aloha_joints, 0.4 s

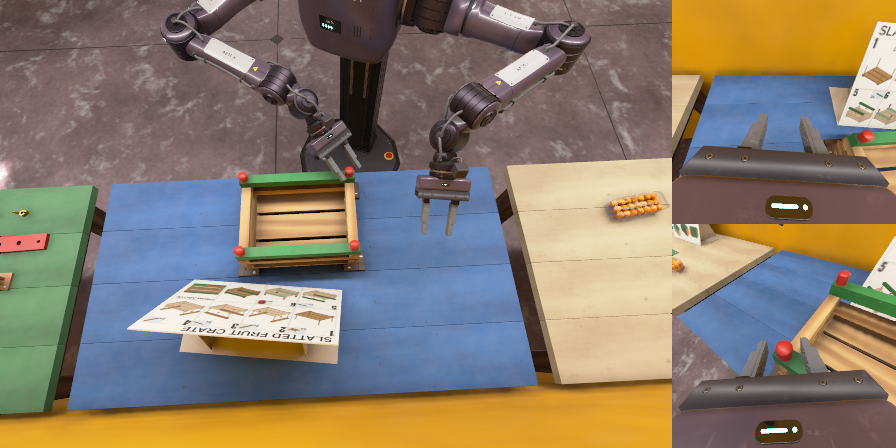R joints 81 29 -91 113 -30 -22 -88, 466 148 147, 37 75 -56, 90 -44 1, 46. L joints 117 82 -111 118 -55 -35 -50, 579 403 225, 78 24 -57, 29 -96 0, 46. Torso joints 703. Base. Camera 910 290 975, -32 -13 -94, -36 93 -1
[2.040, 1.440, -1.930, 2.055, -0.955, -0.618, -0.870, 0.42, 1.406, 0.508, -1.593, 1.975, -0.528, -0.389, -1.531, 0.42, 0.703, 0.000, 0.000, 0.000]

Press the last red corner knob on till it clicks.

[2.040, 1.440, -1.930, 2.056, -0.955, -0.618, -0.869, 0.42, 1.444, 0.522, -1.555, 2.007, -0.588, -0.377, -1.473, 0.42, 0.703, 0.000, 0.000, 0.000]
